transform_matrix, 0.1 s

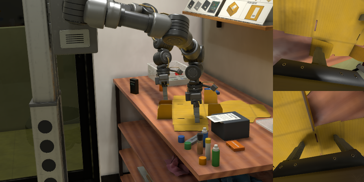R 553 -79 795, 5 -1 -100, -17 -99 0, 99. L 448 149 814, 2 -31 -95, -16 -94 31, 0. Base. Camera 149 -1831 1406, 8 96 -26, 100 -9 -3
right matrix: 0.984 -0.170 0.049 0.553 -0.169 -0.985 -0.009 -0.079 0.050 0.000 -0.999 0.795; gripper: 0.099
left matrix: 0.987 -0.158 0.018 0.448 -0.144 -0.938 -0.315 0.149 0.067 0.308 -0.949 0.814; gripper: 0.000
base: 0.000 0.000 0.000

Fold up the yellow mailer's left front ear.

right matrix: 0.984 -0.171 0.053 0.554 -0.170 -0.985 -0.016 -0.079 0.054 0.006 -0.998 0.781; gripper: 0.100
left matrix: 0.987 -0.157 0.017 0.448 -0.143 -0.937 -0.317 0.128 0.066 0.311 -0.948 0.800
